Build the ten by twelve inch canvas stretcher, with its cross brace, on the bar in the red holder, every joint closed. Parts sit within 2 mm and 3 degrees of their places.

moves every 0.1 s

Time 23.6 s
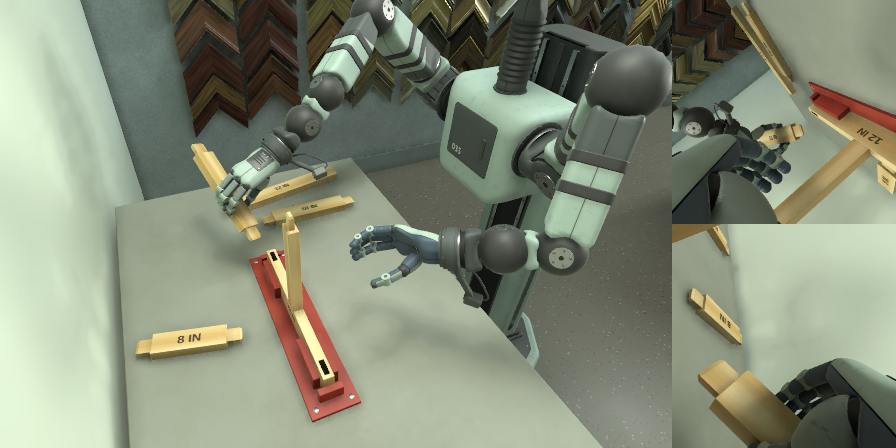C539 R455625417450587494453467418035t513515605i517562605m503562605r489562602e519558497 L513619374411527463537496407057t512496604i517426605m504426605r490426602e591550384

R519496493507489514500t499526492
R518496493507489514500
R518496494506489514500
R517497495506489514500
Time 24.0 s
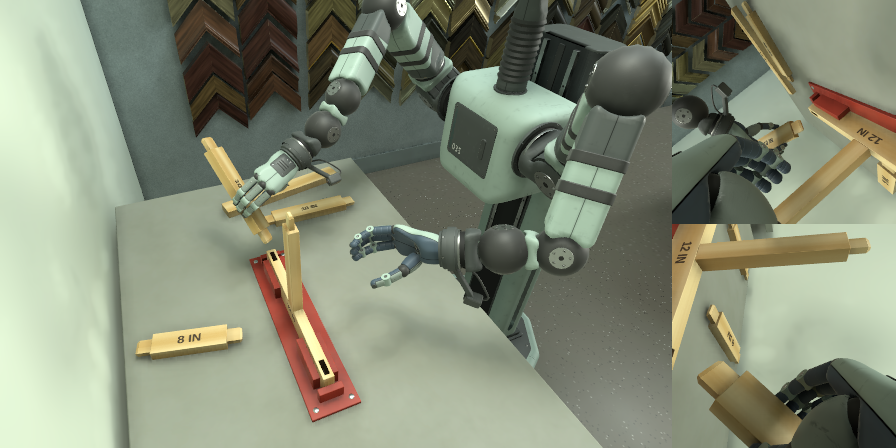C539 R463623414433573491478468408035t512515604i517562605m503562605r489562602e525555495 L513619374411527463537496407057t512496604i517426605m504426605r490426602e591550384

R516497495507489514500
R515497495507489514500
R514497496506489514500
R514498496506489514500
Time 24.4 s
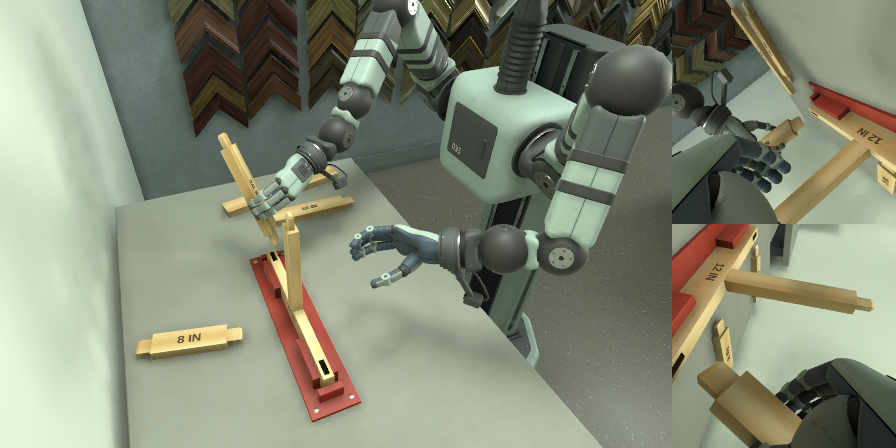C539 R468622412422561486497474404035t512515604i517562605m503562605r489562602e529553492 L513619374411527463537496407057t512496604i517426605m504426605r490426602e591550384

R513499496507489514500
R512501496507489514500e500502497
R510502496506489514500e496504499
R507505497506489514500e496505496
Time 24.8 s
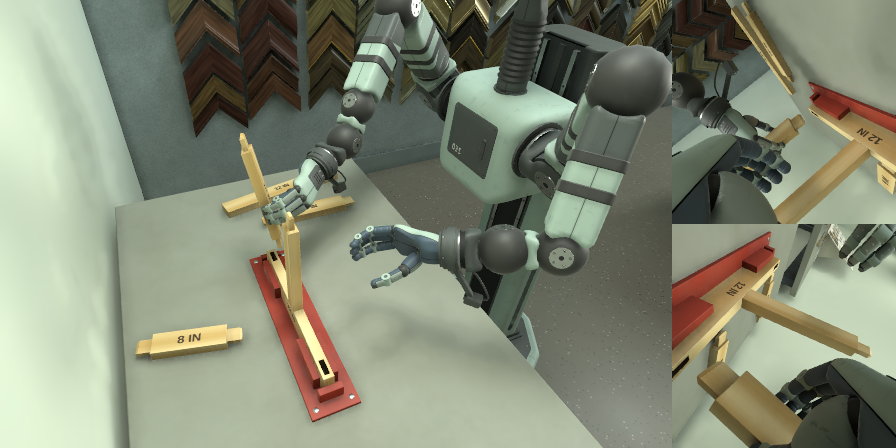C539 R473622409413543476519486403035t512515604i517562605m503562605r489562602e531552491 L513619374411527463537496407057t512496604i517426605m504426605r490426602e591550384

R504507498507489514500e491507498
R501507499507489514500e488509500
R498506501506490513500e491509498
R498504501504492511500
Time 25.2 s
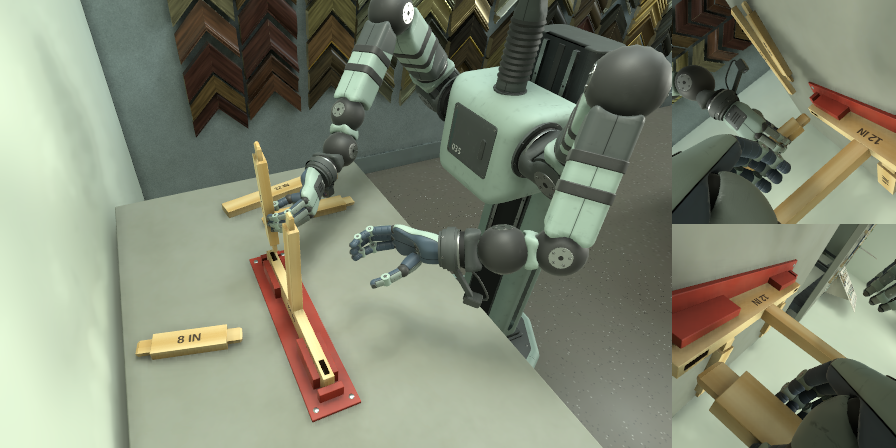C539 R473625408410528466535500406035t512515604i517562605m503562605r489562602e528555490 L513619374411527463537496407057t512496604i517426605m504426605r490426602e591550385

R500502501503494507500
hold
R500499501500499501500
R500499501
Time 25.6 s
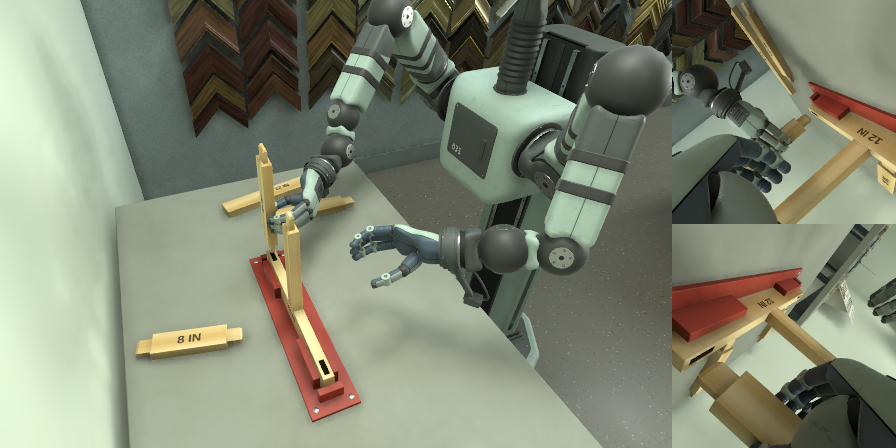C539 R473625408410524463539503408035t512515604i517562605m503562605r489562602e527556489 L513619374411527463537496407057t512496604i517426605m504426605r490426602e591550385

hold
R501500501
R502501500
R502503498501499499500e495504500
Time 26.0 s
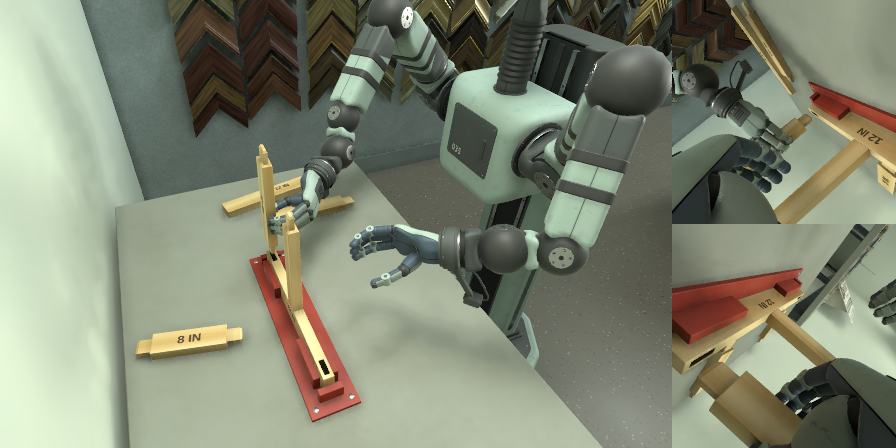C539 R473626407410524463539503408035t512515604i517562605m503562605r489562602e527556489 L513619374411527463537496407057t512496604i517426605m504426605r490426602e591550385

R502504498e493505501
R502503499e492505502
R501503500e492505503
R500503501e492505502
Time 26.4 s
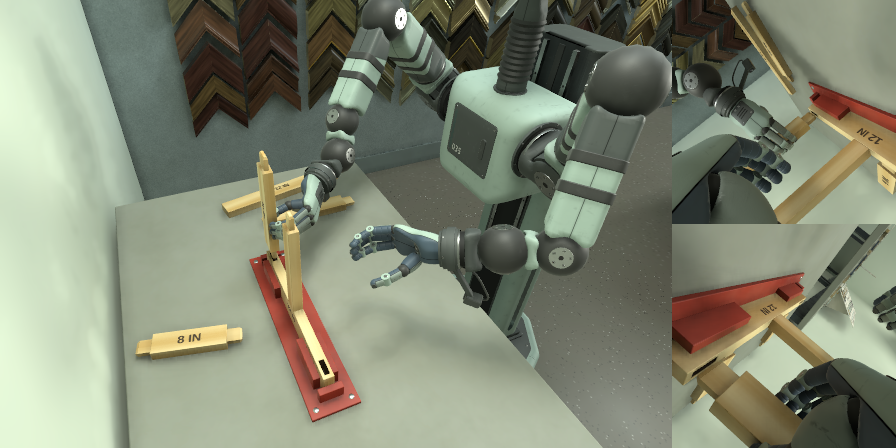C539 R473628406411525462540503408035t512515604i517562605m503562605r489562602e524558490 L513619374411527463537496407057t512496604i517426605m504426605r490426602e591550385

R501504502
R501505502
R501506501
R501505501
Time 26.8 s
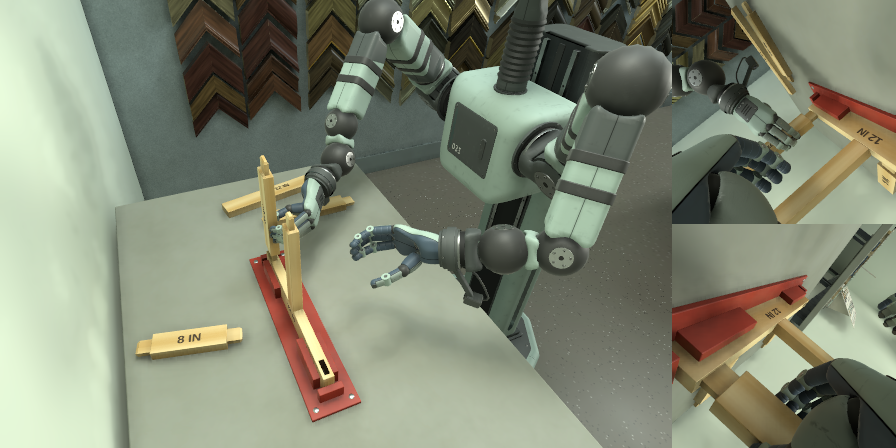C539 R473630406411525462540503408035t512515604i517562605m503562605r489562602e523559489 L513619374411527463537496407057t512496604i517426605m504426605r490426602e591550384

R501505501
R501505502
R500505501
R500505501
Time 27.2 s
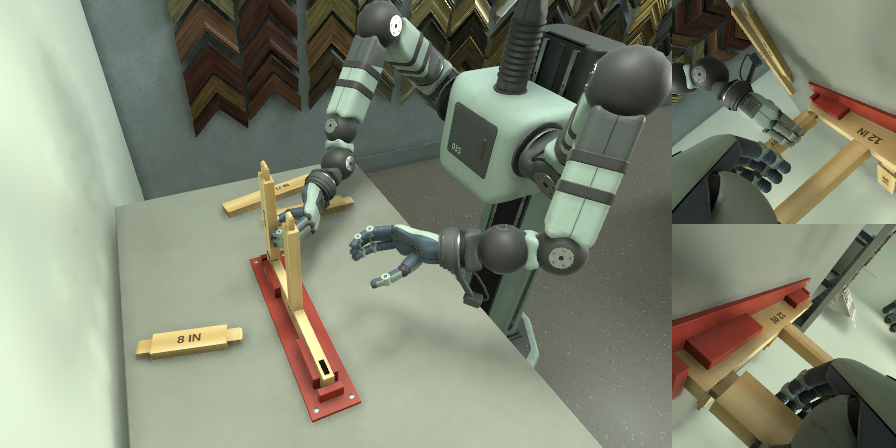C539 R473633406411525462540503408035t512515604i517562605m503562605r489562602e522561488 L513619374411527463537496407057t512496604i517426605m504426605r490426602e591550384

R500505501
R501505502
R501505502
R501504501
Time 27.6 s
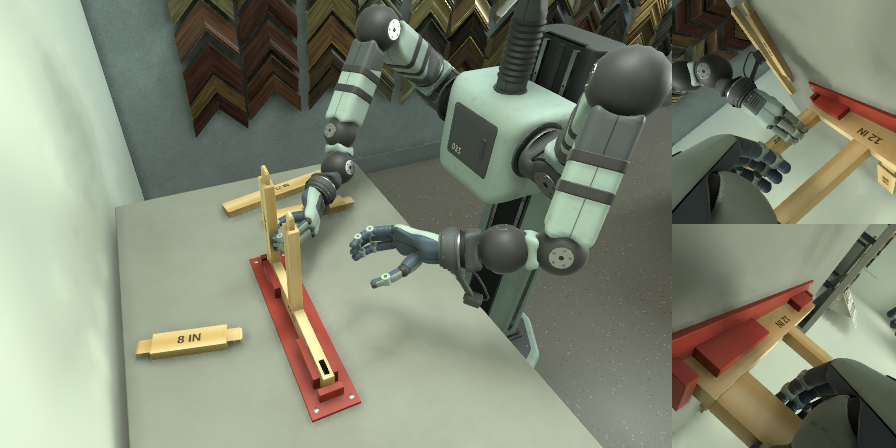C539 R473635406411525462540503408035t512515604i517562605m503562605r489562602e522562487 L513619374411527463537496407057t512496604i517426605m504426605r490426602e591549384

R500503501
R500503502
R500499501500500500500
hold
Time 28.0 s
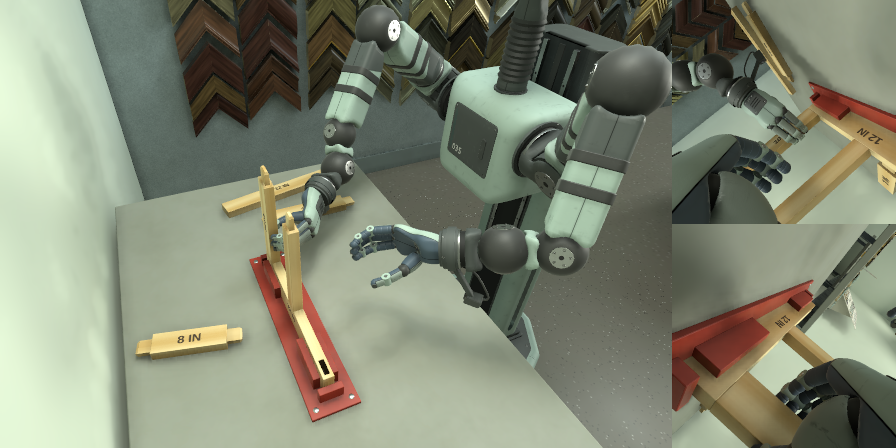C539 R473635406411525462540503408035t511515604i517562605m503562605r489562602e521563487 L513619374411527463537496407057t512496604i517426605m504426605r490426602e591550384

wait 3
Rt502526493r500497500
Rt501519496i501490498m501494498r500498500
R501499502t500506500i500497500m500498500r500499500
Rt499500500i500501500m500501500r500500499
Rt499500500r500501500
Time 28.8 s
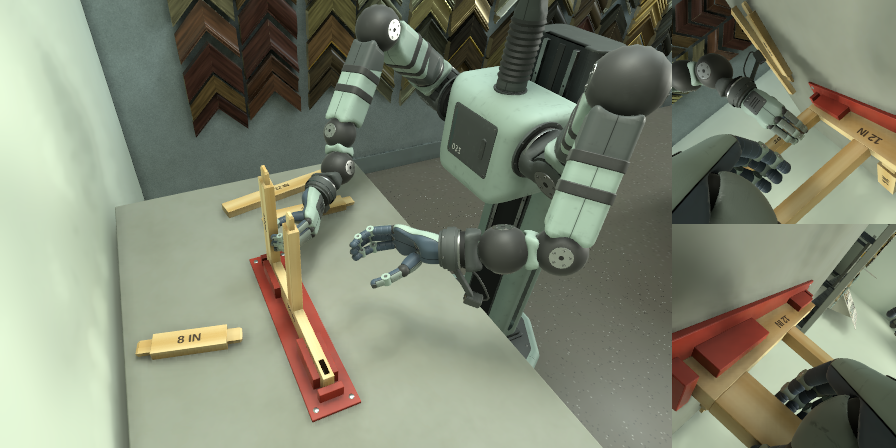C539 R474635406411525462540503408036t512514605i517563606m503563606r489562602e522562487 L513619374411527463537496407057t512496604i517426605m504426605r490426602e591550384

R503499502t500500499i500501500m500501500r500501500
R508497504t500500499i500501500m500501500r500502500
R516495507t500497500i500503500m500503500r500504500
R525491510t500493500i500506500m500507500r500507500
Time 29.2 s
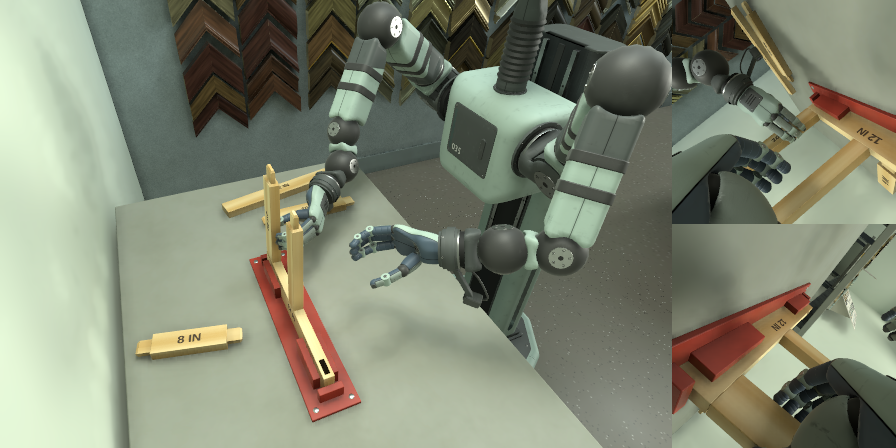C539 R476634407411525462540503408039t512513604i517565606m503564606r489564602e523560488 L513619374411527463537496407057t512496604i517426605m504426605r490426602e591549384

R530488514500500499500t501491500i500509499m500509499r500509500 L501499504500500499500
R528485521499503495500i500507500r500508500 L498499512502500495500
R520482528499506491500t501497500 L495500522504500490500
R507479539498508488500i501502500 L493501534506499486500
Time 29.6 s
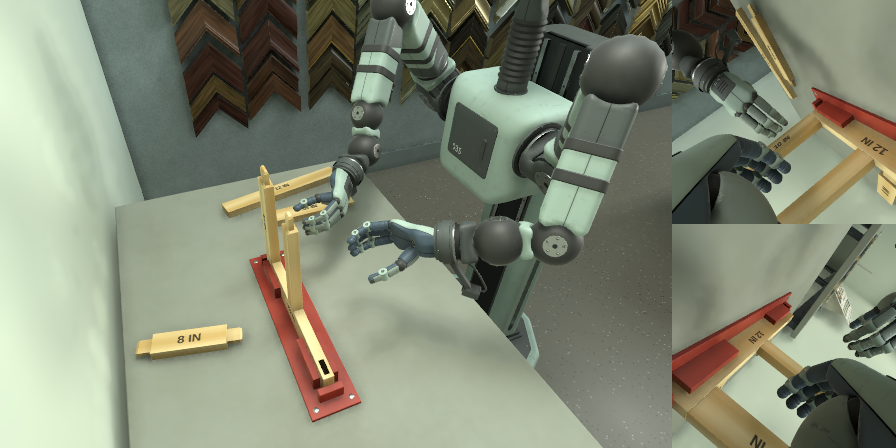C539 R487628416411531466536500407057t512504604i517574605m503573605r489574602e529551495 L512620378413534464537496407057t512496604i517426605m504426605r490426602e589547390

R495478548498509486500 L491502541507499484500
R488478552497510485500 L490502544507499483500
R486478552497510485500e506486557 L490503544507500483500
R485478551498510484500 L491503543508500483500
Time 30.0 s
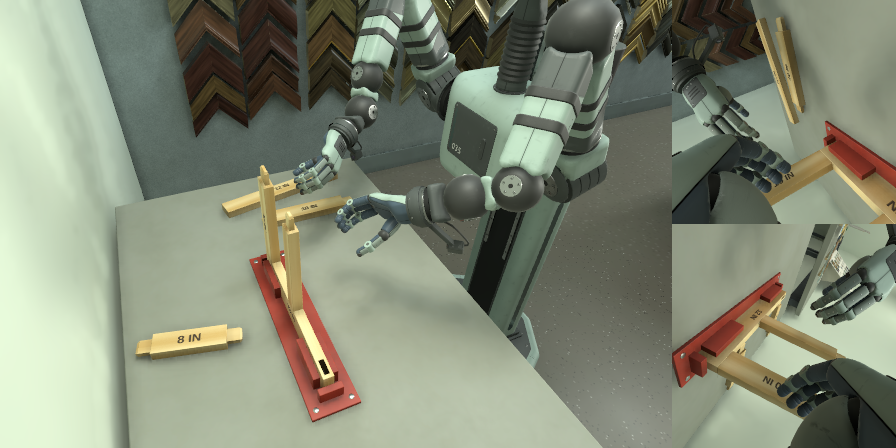C539 R483620437416548477522491403057t513504604i518574605m503574605r489575602e532543517 L508622396425558468537497407057t512496604i517426605m504426605r490426602e583541409

R485479551498510484500 L491503542508499483500
R484479550498510485500 L491503543508499483500
R484479550498510485500e512503552 L490503543508499483500
R483480548498510486500e498519565 L490504540507499483500e491503521
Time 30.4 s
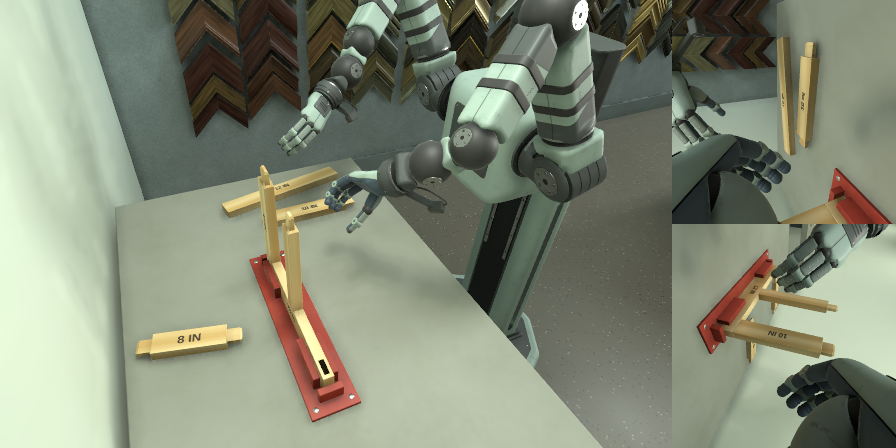C539 R477612456425564486507486401057t513504604i518574605m503574605r489575602e538541541 L505625412440576474537498407057t512496604i517426605m504426605r490426602e579540425

R484481546498509486500e486536571 L491505539507500484500e494503508
R483481547498509485500e484545564 L491505540508500484500e494503497
R483480549498510485500e489542549 L490505540508499483500e489505496
R483480550498511485500e493535535 L491506540508499483500e484508495
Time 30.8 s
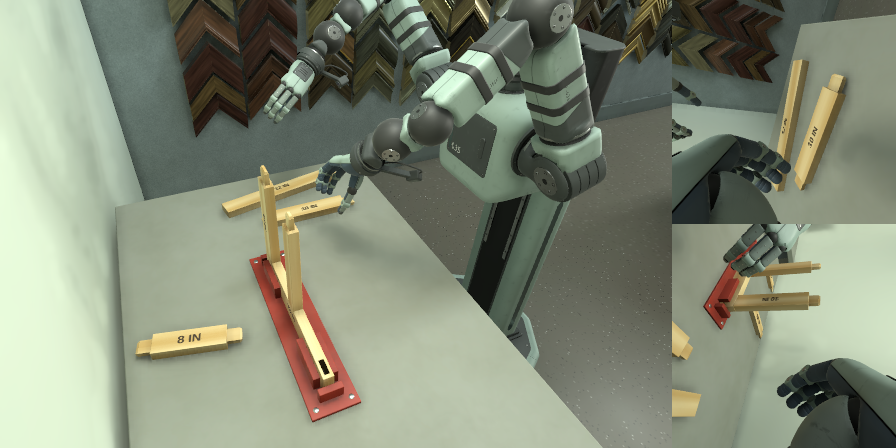C539 R468603479440580494488483402057t513504604i518574605m503574605r489575602e532558567 L500628431464592484537498407057t512496604i517426605m504426605r490426602e576541427

R484480550498511485500e496526523 L491507540508499483500e481511491
R484480548498510484500e496518513 L491508540508499483500e477515492
R484481546499510485500e494511505 L491510539508499483500
R485483544499510485500e492506499 L491516538508500483500
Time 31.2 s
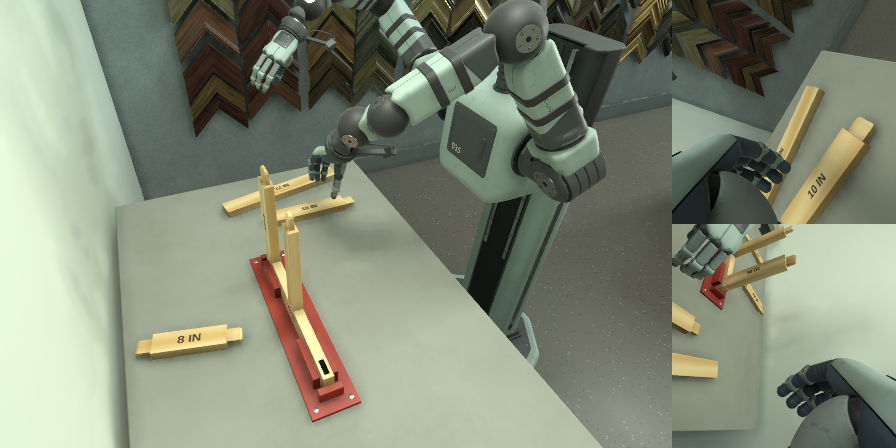C539 R461595500459591499469485406057t513504604i518574605m503574605r489575602e530567575 L497632449489599495538499408057t512496604i517426605m504426605r490426602e566547424

R486483541498510485500e493497493 L491521534508500483500
R486484538498510485500 L494526522508499483500
R487485535499510485500 L497527510507499483500
R489487530499511485500 L499523502506499487500
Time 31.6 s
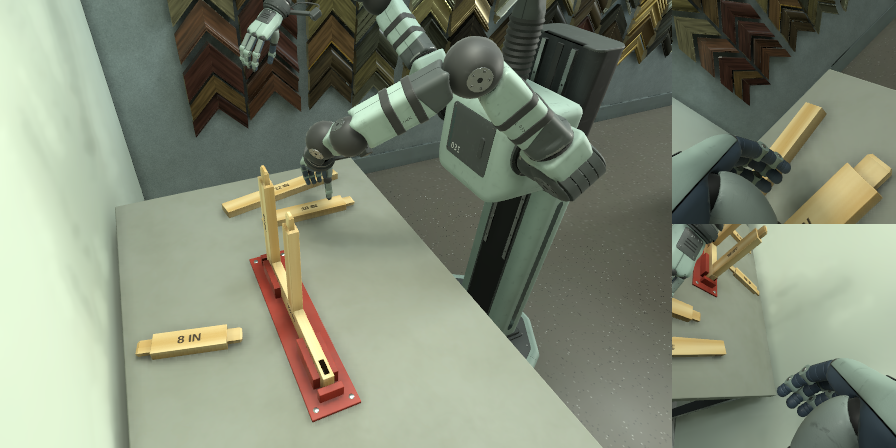C539 R455589517481598500453491412057t513504604i518574605m503574605r489575602e529563570 L494642460515599506539499408057t512496604i517426605m504426605r490426602e552560420

R491488524499510486500 L500517499504500491500
R495492518499508488500 L502509499502500495500
R497494512499506492500
R499496506
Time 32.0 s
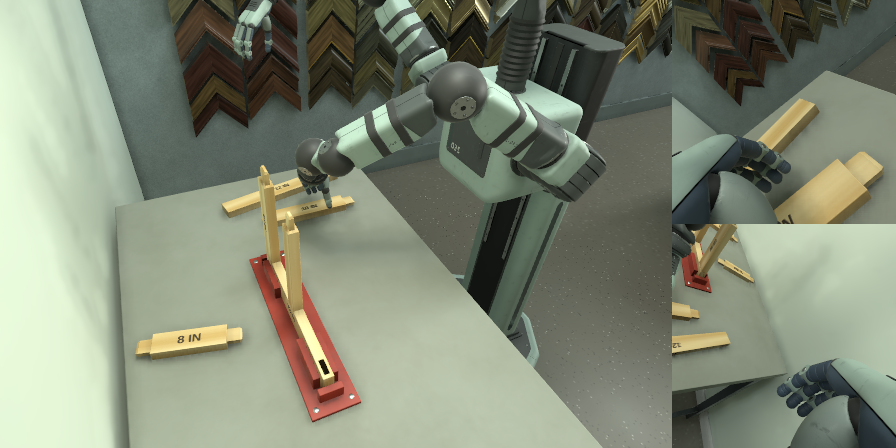C539 R452586525499600500442499418057t513504604i518574605m503574605r489575602e526557560 L494647460524597510539499408057t512496604i517426605m504426605r490426602e548567417

R501498502500501499500
L501499499
hold
hold
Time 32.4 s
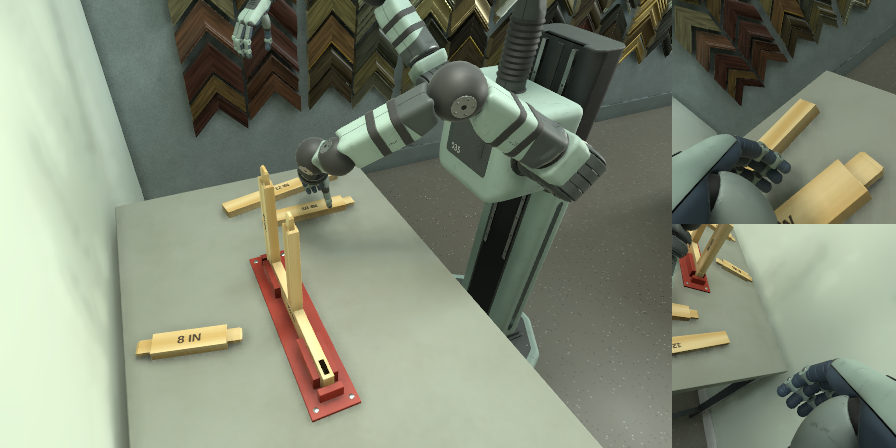C539 R452586526500600499442500419057t513504604i518574605m503574605r489575602e526557559 L494647460524597510539499408057t512496604i517426605m504426605r490426602e548566417

hold
R502499498
R502499497 L502499499
hold
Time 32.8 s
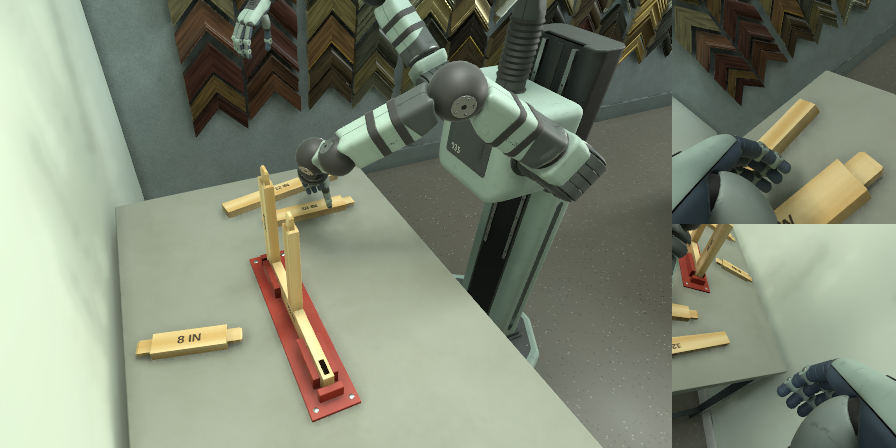C539 R452586525500600499442500419057t513504604i518574605m503574605r489575602e526556559 L494647460524597510539499408057t512496604i517426605m504426605r490426602e549566417

hold
L501500499
L502501500501501500500
L502502502
L502503502501502500500
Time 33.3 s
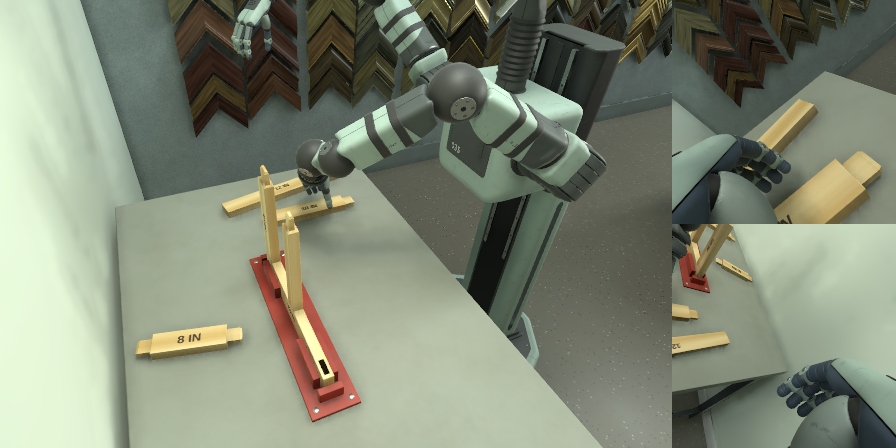C539 R452586525500600499442500419057t513504604i518574605m503574605r489575602e526557559 L494647460524597510538500408057t512496604i517426605m504426605r490426602e548567416

L502504501
L502505500
L502506500t500499500
L502506500t500495500i500504500m500504500r500504500
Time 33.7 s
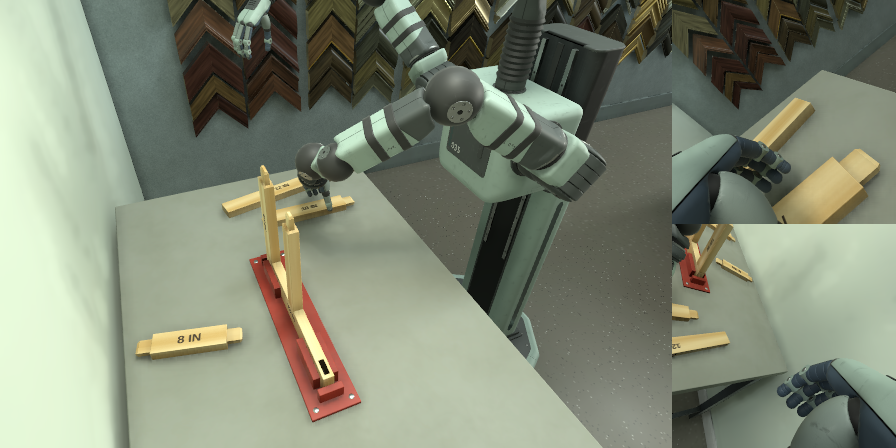C539 R452586525500600499442500419057t513504604i518574605m503574605r489575602e526557559 L495650461524596510537501407057t512495604i517426605m504426605r490426602e547568416

L502505500t500494500i500505500m500505500r500505500
L501505499i500505500m500505500
L501505499t500495500i500505500m500505500r500505500
L501505500t500496500i500505500m500505500r500505500
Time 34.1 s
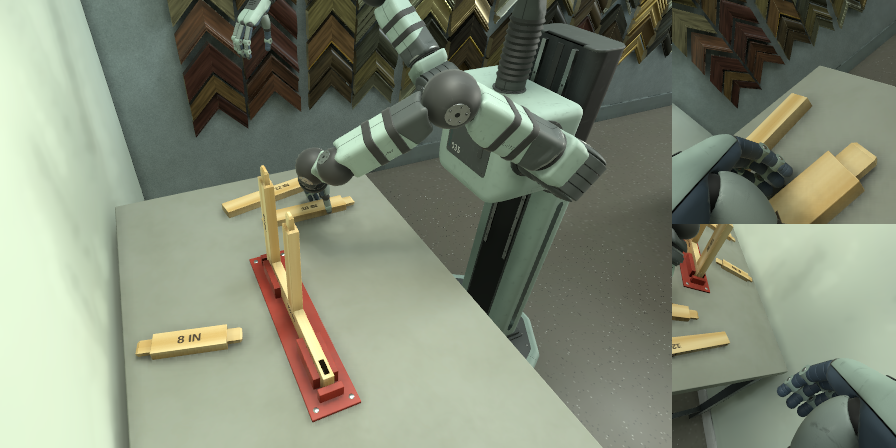C539 R452586525500600499442500419057t513504604i518574605m503574605r489575602e526557559 L495652460524596510537501407045t513490604i517431605m504432605r490431602e546570417

L502505500t500496500i500505500m500505500r500505500
L501505500t500496500i500505500m500505500r500505500
L501503499t500496500i500505500m500505500r500505500
L501501499t500501500i501500500m499500500r500505500
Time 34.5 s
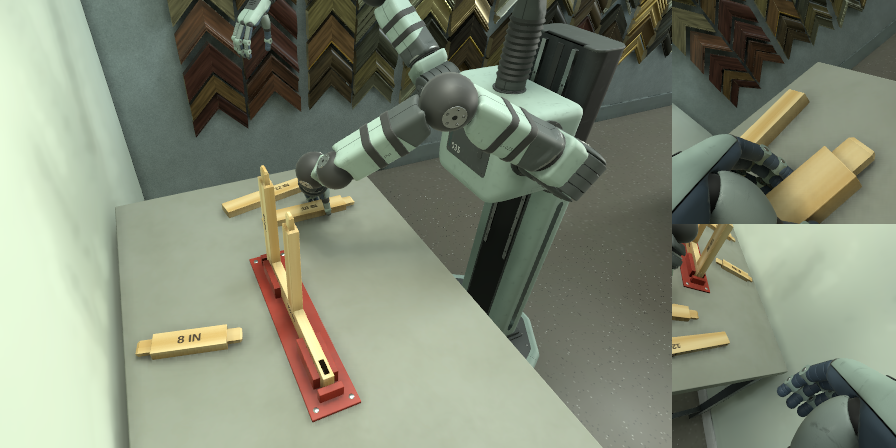C539 R452586525500600499442500419057t513504604i518574605m503574605r489575602e526557559 L495654461524596510537501407037t513487605i517437605m504437605r490437602e546571417

Lt500490498i500505499m500502499
Lt501480496i500510498m500504499
Lt502473493i499513497m500507498r500503499
Lr500504499
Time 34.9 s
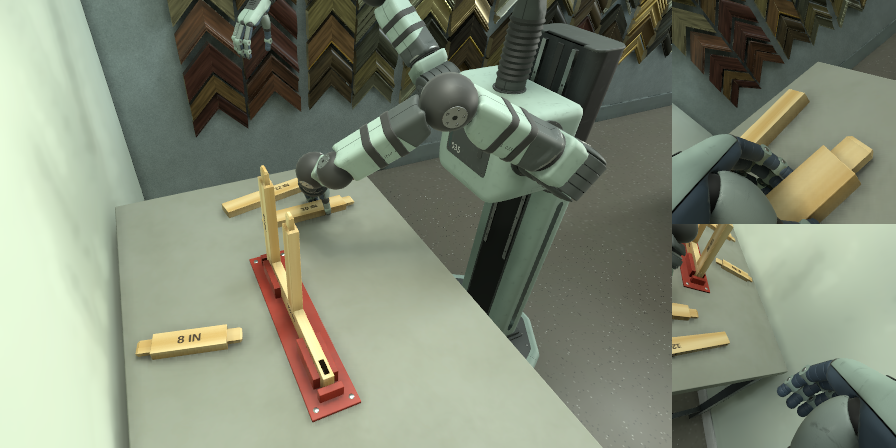C539 R452586525500600499442500419057t513504604i518574605m503574605r489575602e526557559 L495654461524596511537501407035t513485604i518437605m503437605r490438602e546571417

Lt501474493i500515497m500508498
hold
L502497500
L502492500
L501481500
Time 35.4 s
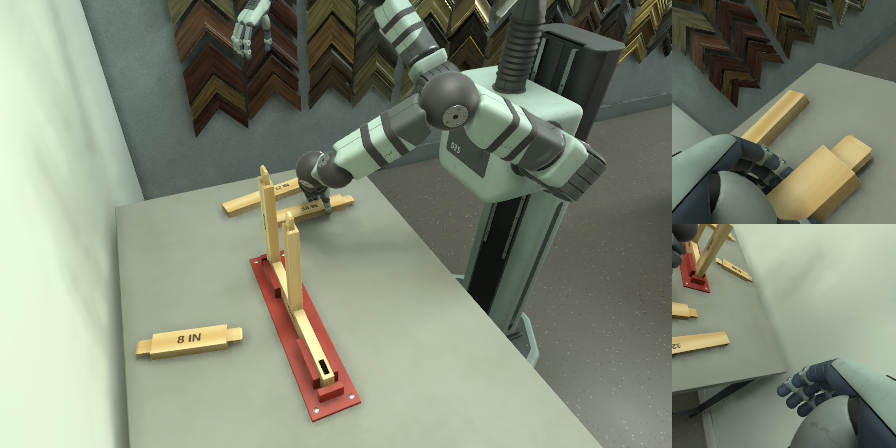C539 R452586525500600500442500419057t513504604i518574605m503574605r489575602e526557559 L495653461524596510537501407034t513485604i518438605m503438605r490438602e546570417

L501471500
L502467499500500504500
L503469498500500508500
L507470492500500513500
